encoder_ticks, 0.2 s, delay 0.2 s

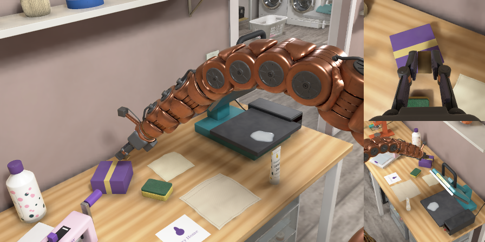R joints -6 23 -2 14 -116 -5 -75, 868 196 119, 64 34 -68, 47 -88 0, 23. Torso joints 585. Camera -3 600 726, 70 -52 -48, -63 -77 -8
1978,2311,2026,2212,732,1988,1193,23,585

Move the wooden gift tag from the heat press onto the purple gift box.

1930,2344,2039,2170,513,1983,1430,0,585
